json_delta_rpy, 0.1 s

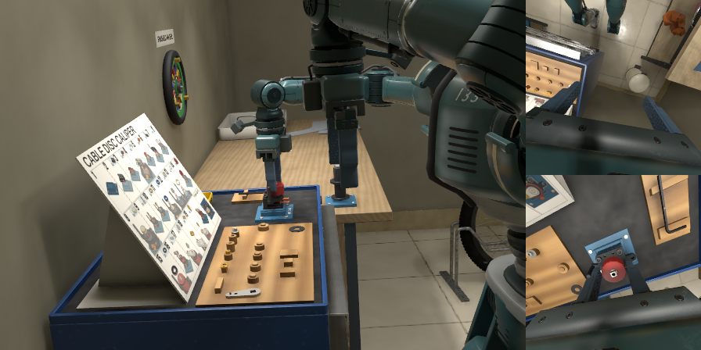R 413 -411 77, 0 0 -100, -24 -97 0, 44. L 326 183 263, 0 0 -100, 0 100 0, 110. Base. Camera 419 953 466, 1 -97 -26, -100 1 -8

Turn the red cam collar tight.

{"right": {"rotation": {"roll": 0.0, "pitch": 0.0, "yaw": -12.1}, "grip": 0.31}}
